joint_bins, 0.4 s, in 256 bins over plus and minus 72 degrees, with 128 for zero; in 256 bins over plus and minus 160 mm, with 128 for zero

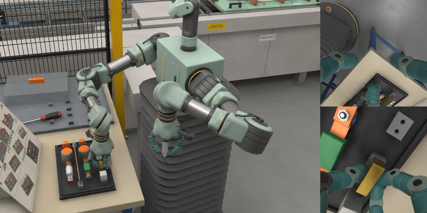R joints 76 1 -92 89 -141 110 63, 439 71 904, 2 -5 -100, -98 17 -3, 10, tips 0 -18 146, 6 8 144, -6 8 144. L joints 138 78 -112 131 -112 129 67, 303 372 1156, 0 -1 -100, 51 86 -1, 48, tips 0 32 146, 28 -16 146, -28 -16 147. Torso joints 429. Base. Camera 777 1275 2027, -37 -75 -56, -90 43 3

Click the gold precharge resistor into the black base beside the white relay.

128 128 128 128 128 128 128 0 128 128 128 128 128 128 128 128 128 128 128 128 128 128 128 128 86 128 128 128 128 128 128 128 128 128 128 128 128 128
